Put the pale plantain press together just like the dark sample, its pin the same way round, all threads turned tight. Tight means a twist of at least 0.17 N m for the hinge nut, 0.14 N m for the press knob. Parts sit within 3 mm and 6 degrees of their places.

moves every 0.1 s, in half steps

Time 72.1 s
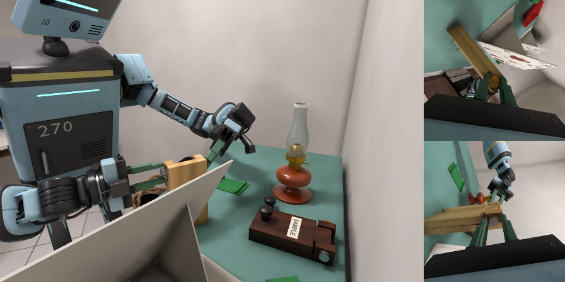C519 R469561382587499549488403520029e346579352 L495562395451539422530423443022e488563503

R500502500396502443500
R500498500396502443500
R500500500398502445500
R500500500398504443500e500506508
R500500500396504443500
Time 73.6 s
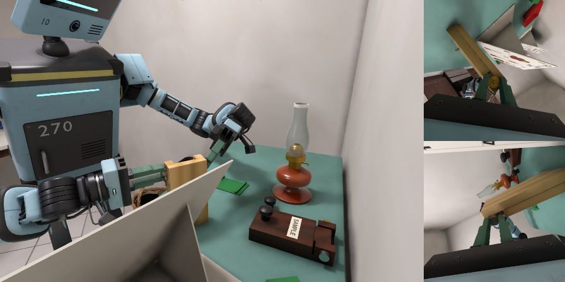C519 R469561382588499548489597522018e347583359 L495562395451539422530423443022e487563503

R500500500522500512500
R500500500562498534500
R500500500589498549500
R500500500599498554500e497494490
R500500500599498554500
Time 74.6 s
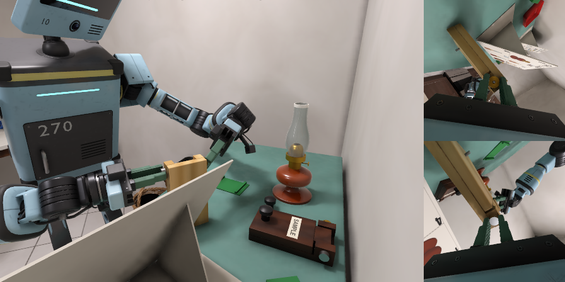C519 R469561382588499548456461581018e346581355 L495562395451539422530424443022e487563503

R500500500599498554500e498490486
R500500500599496554500
R500500500599496554500e497486484
R499500502602498555500
R498500501602498555500
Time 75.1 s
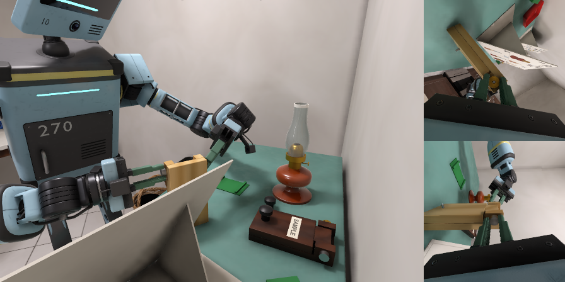C519 R469561382588499548494401509018e346578351 L495562395451539422530424443022e487563503

R498500501599498554500e498482480
R500500500599496554500
R500500500599496554500
R498500501599498554500e499470475
R499500502600498556500 L498500501
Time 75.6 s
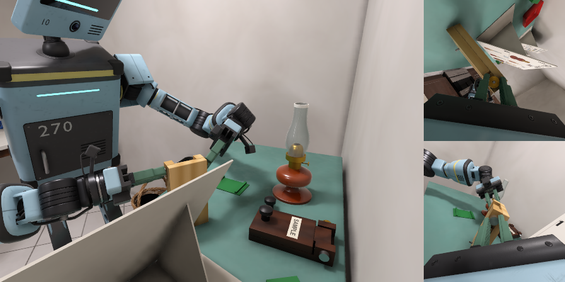C519 R469561382588498548538442428018e345573346 L495562395451539422530424443022e487563503

R498500501600496556500
R500500500599496554500
R500500500597498555500
R500500500598498557500
R500502500578498544500
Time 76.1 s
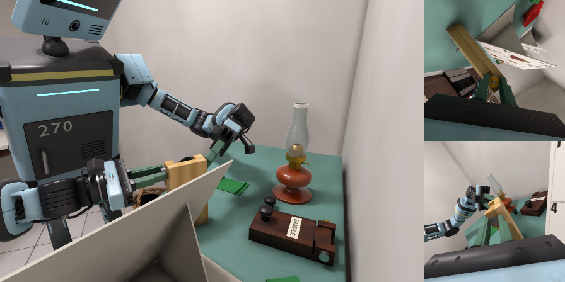C519 R469561383588499548544544421018e346564340 L495562395451538422531423443022e487563503

R499502498537498520500
R500500500510500505500
R500500500
hold
R499500498498500501511
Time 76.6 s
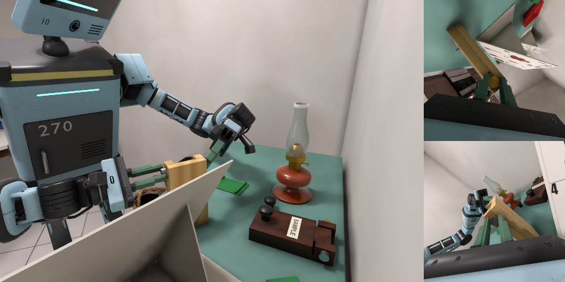C519 R469561383588499548539560431018e346563340 L495562395451539422530423443022e487563503

hold
hold
hold
R500500500477500486500
R500500500435500465500
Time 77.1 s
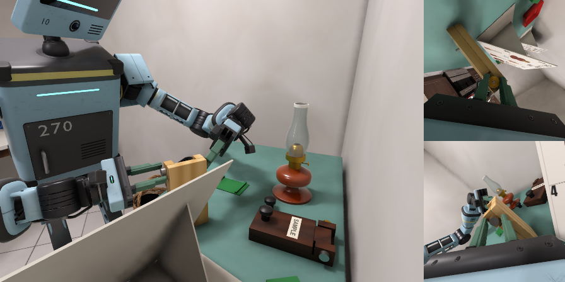C519 R469561382587499548541554426029e346564340 L495562395451539422530423443022e487563503

R501500502408502448500e498524515
R500498500398502443500
R500500500398502443500
R500498500398502443500
R500500500398502445500
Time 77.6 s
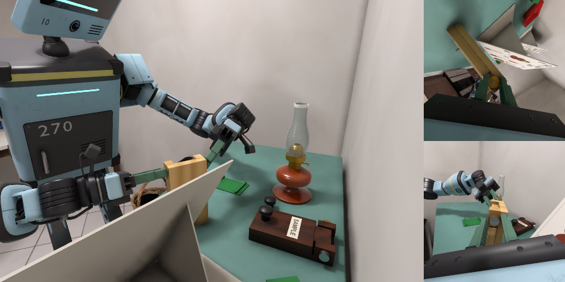C519 R469561382588499548542453422029e345572346 L495562395451539422530423443022e487563503

R500498500398502445500e502522520
R500500500396502443500
R500500500396502443500
R500500500398502443500
R498500501398502443500e502514514
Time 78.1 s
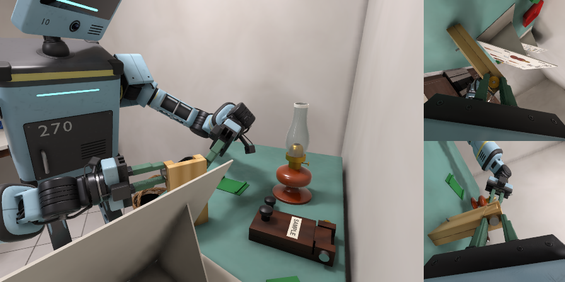C519 R469561382587499548498400501029e346578352 L495562395451539422530423443022e487563503

R500500500396502443500
R499500498396502443500
R500500500398502443500
R500500500398502445500e501508510
R500500500396504445500
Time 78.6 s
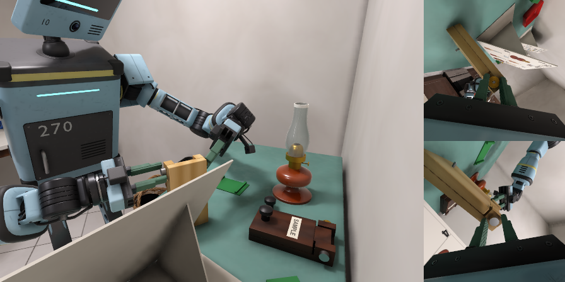C519 R469561382587499549456456578029e347581356 L495562395451539422530423443022e487563503

R500498500396502443500
R500500500398502443500
R500500500398502443500
R500502500396502443500e501502502
R499498498396502443500
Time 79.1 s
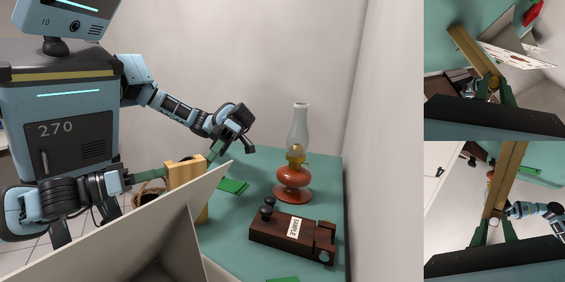C519 R469561383587499549462561570029e347583358 L495562395451539422530423443022e487563503

R499500498408502448500
R500500500425502459500
R501500502450502473471
R500498500478500488500
R500500500495500497500
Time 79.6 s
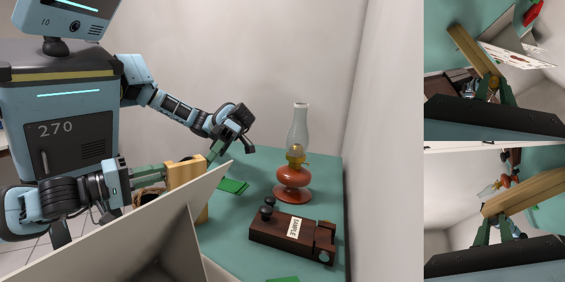C519 R469561383587499549489597522018e347584359 L495562395451539422531423443022e487564503

hold
R498500501522500512500
R498500501562500534500
R500500500589498549500e498494492
R500500500599498554500
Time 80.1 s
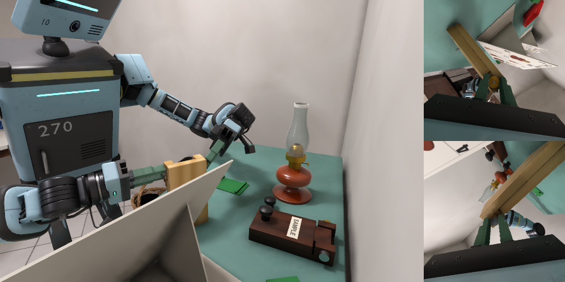C519 R469561383588499548470577556018e347583358 L495562395451539422530424443022e487563503

R499500498599498554500
R499500498599498554500
R500500500600498556500e497492488
R500500500602498555500
R498500501601498554500e497492488
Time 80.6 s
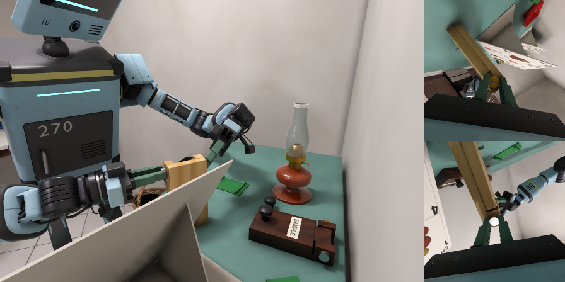C519 R469561382588499548453481586018e347582356 L495562395451539422531423443022e487563503

R498500501599498554500
R500500500599496554500
R500500500599496554500 L499498498
R498500501599498554500e495486485
R498500501599498554500
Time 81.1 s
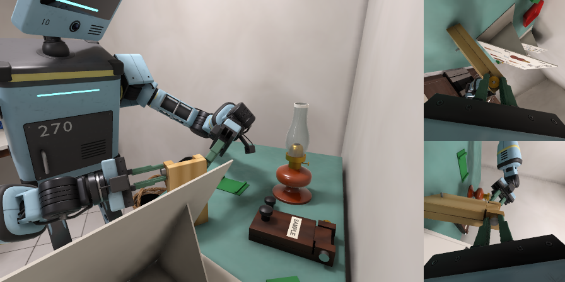C519 R469561382588499548484405527018e346579353 L495562395451539422530424443022e487563503

R500500500602498555500
R500500500602498555500e499484482
R500500500599498554500
R498500501599498554500e498478478
R498500501599498554500
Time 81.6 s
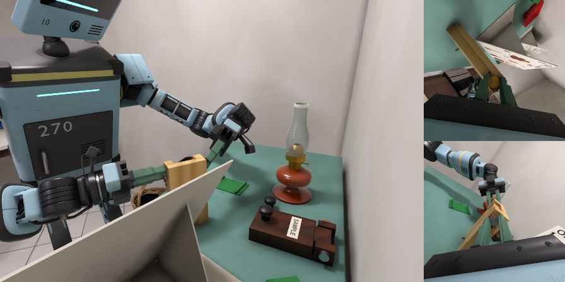C519 R469561382588499548532427440018e345575348 L495562395451539422530424443022e487563503

R500500500599496554500e499472475
R500502500599496554500
R500502500600498556500
R498502501600498556500
R498500501597498555500
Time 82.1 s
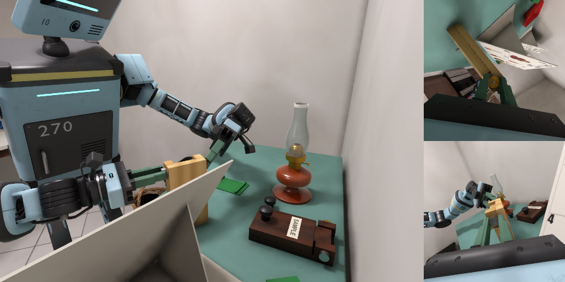C519 R469561382588499548547524415018e345567342 L495562395451539422530424443022e487563503

R500500500577498542500
R500500500538498522500
hold
hold
hold
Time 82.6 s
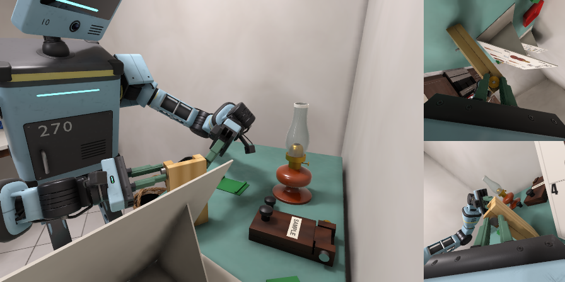C519 R469561382588499548539560430018e346564340 L495562395451539422530423443022e487563503

R500502500500500500511
hold
hold
hold
R498498501475500486500
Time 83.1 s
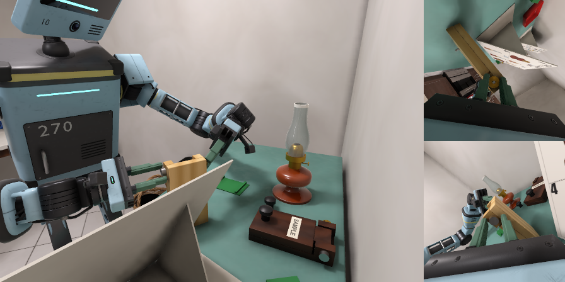C519 R469561383588499548539561431029e346564340 L495562395451539422530423443022e487563503

R498498501435500463500
R500498500408502448500
R500500500398502445500e498528521
R500498500398502443500
R499500498398502443500
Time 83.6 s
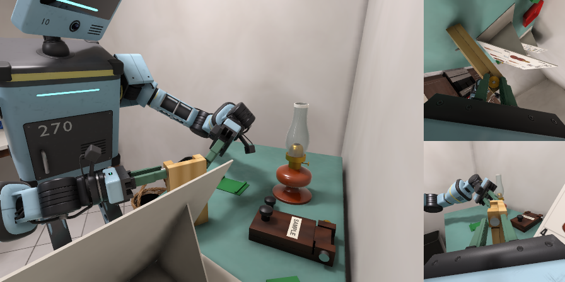C519 R469560382587499549547474416029e345571345 L495562395451539422530423443022e487563503

R500502500398502445500e500526521
R500500500396502443500
R500500500398502443500
R500500500398502443500e501518518
R500500500398502443500
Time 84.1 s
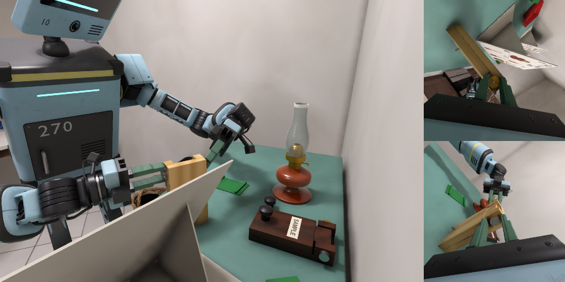C519 R469561382587499549509402482029e346578351 L495562395451539422530423443022e487563503

R500498500396502443500
R500500500396504445500
R500498500398502443500
R500500500398502443500e501508510
R500500500396502443500
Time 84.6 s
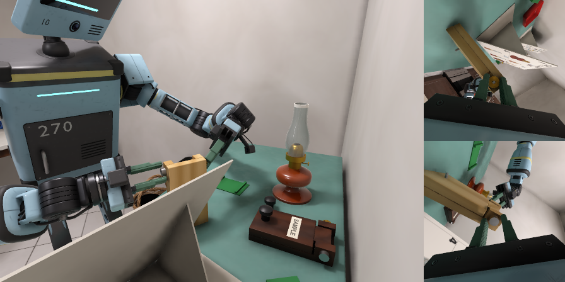C519 R469561382587499548461438568029e347581355 L495562395451539422530423443022e487563503

R500500500396502443500
R500500500398502445500
R500500500398504445500
R498500501396502443500e499502504
R500500500396502443500
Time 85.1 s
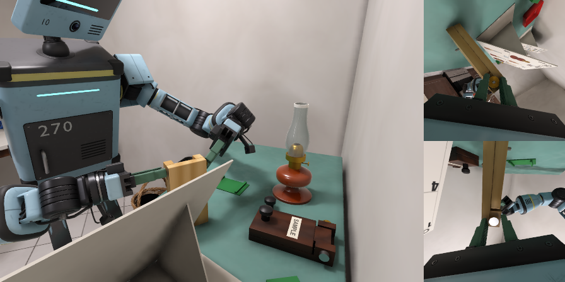C519 R469561383587499549456542580029e347583358 L495562395451539422530423443022e487563503

R499500498398502443500
R500502500408502448500
R500500500423502458500e500500500
R500500500450502473471
R500500500478500488500
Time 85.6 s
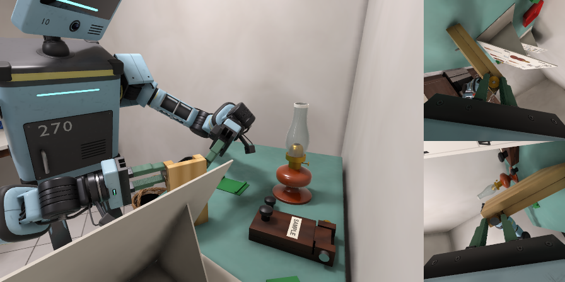C519 R469561382588499548488596524023e347584359 L495562395451539422530423443022e487563503

R501500502495500497500
hold
R500500500522500512500
R500500500562498534500
R500500500589498549500
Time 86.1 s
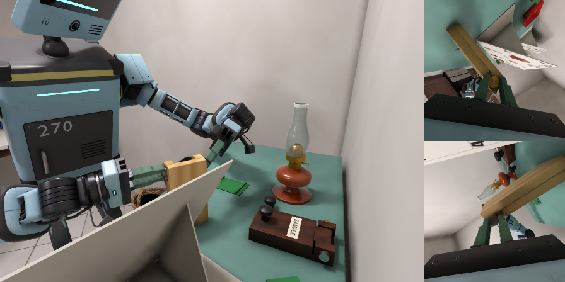C519 R469561382588499548478588542018e347584359 L495562395451539422530424443022e487563503

R500500500597498553500
R500500500597498553500e499494488
R500500500597498555500
R500500500597498555500
R500500500597498555500
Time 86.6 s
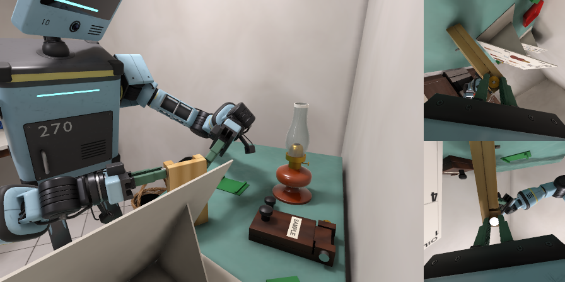C519 R469561382588499548452504588018e347582357 L495562395451539422530424443022e487564503

R500500500599498554500e498492492
R500500500599498552500
R500500500599498552500 L498500499
R500500500599498554500e498490486
R500500500599498554500
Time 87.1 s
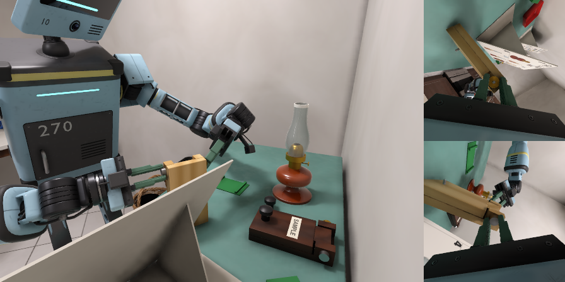C519 R469561382588499548474415546018e346580355 L495562395451539422530423443022e487563503

R500500500597498553500
R500500500597498553500e497486484
R500500500597498555500
R500500500599496554500
R501500502599498554500e499482482
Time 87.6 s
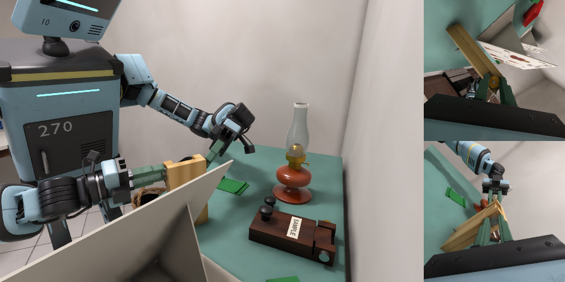C519 R469561382588499548522411459018e346577351 L495562395451539422531423443022e487564503

R501500502597498555500
R500500500597498555500e499474475
R500502500589498549500
R500502500575498541500
R500502500557498531500e500480485
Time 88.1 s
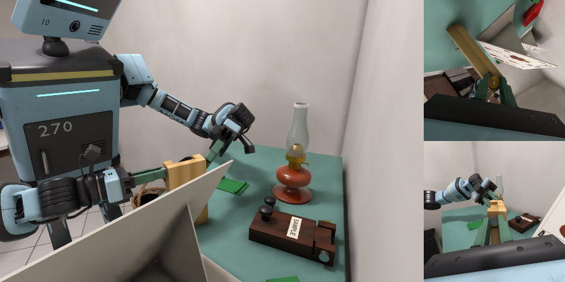C519 R469561382588499548547486413018e345572345 L495562395451539422531424443022e487564503

R500502500542498523500
R500500500525498515500
R500500500512500507500
hold
hold
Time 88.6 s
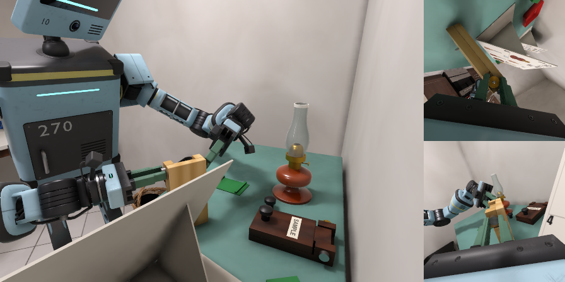C519 R469561382588499548548511413018e345569344 L495562395451538422531424443022e487563503

R500500500540498522500
R500500500573498541500
R500500500555498532500
R500500500522500512500
hold
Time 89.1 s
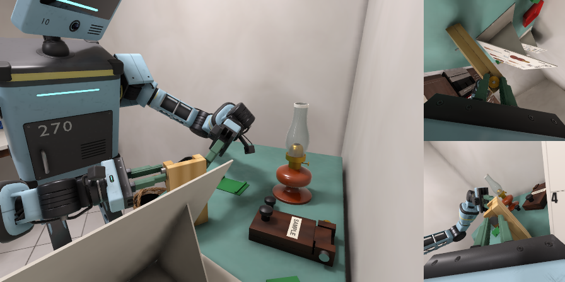C519 R469561382588499548542549424018e345566341 L495562395451538421531424443022e487563503

hold
R500500500523500514500
R500500500543500525500
R500500500532500518500
R500500500512500507500
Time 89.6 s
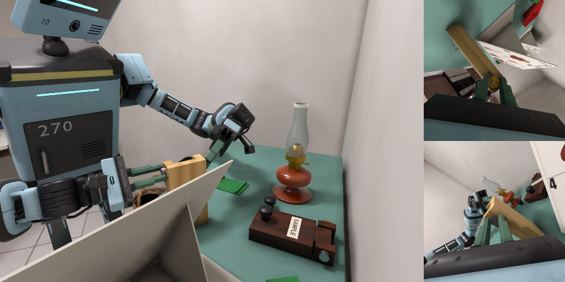C519 R469561383588499548536568436018e346564340 L495562395451538422531423444022e487563503

hold
hold
R501502498530500516500
R501502498553498530500
R501502498540500522500
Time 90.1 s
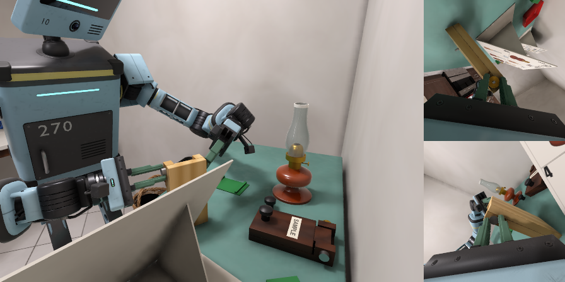C519 R469561382587499549528583452018e346563339 L495562395452538421531424443022e487563503

R502502499515500510500
hold
hold
hold
R500502500500502500500 L498500501501502498523
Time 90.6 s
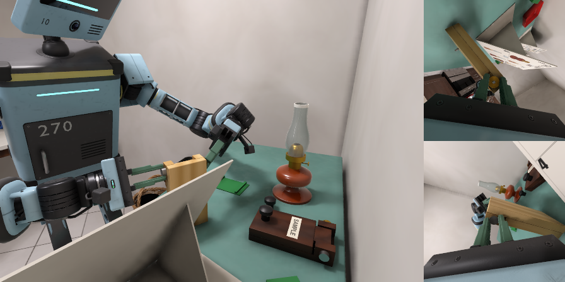C519 R469561382587499549524587458018e346562339 L495562395452538421531424444022e487564503

hold
hold
L502500499500500500500
R499502498 L504500501
L514500506
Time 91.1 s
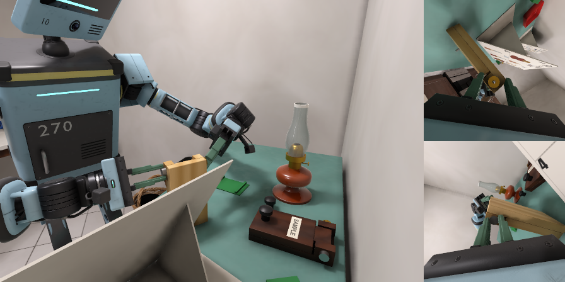C519 R469561382588499548524587458018e346562339 L495562395451539422530424443045e487563503

L526496511497500497540
L523486506485498477540
L508476493472494456540
L483468478466490435540
L461466468465488425532
